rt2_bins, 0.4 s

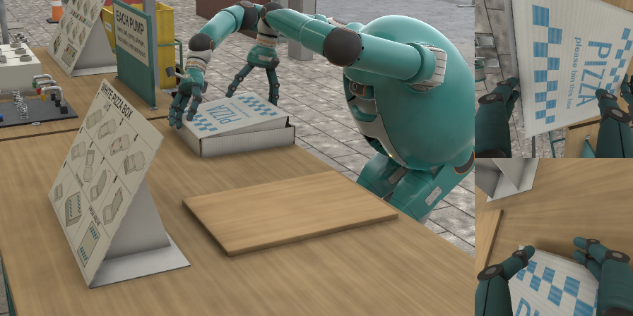R 732 20 77, 44 52 -73, 25 -85 -46, 59, tips 0 -39 145, 12 38 146, -12 38 146. L 509 -4 110, 24 -1 -97, 97 -2 24, 123, tips 0 75 145, 12 -65 150, -12 -65 150. Base. Camera 1270 1653 647, -37 -85 -37, -92 39 0

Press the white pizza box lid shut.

0 128 128 128 128 128 128 135 128 128 128 128 128 128 128 128 128 147 128 147 128 128 128 0 128 128 128 128 120 125 128 120 125 128 128 128
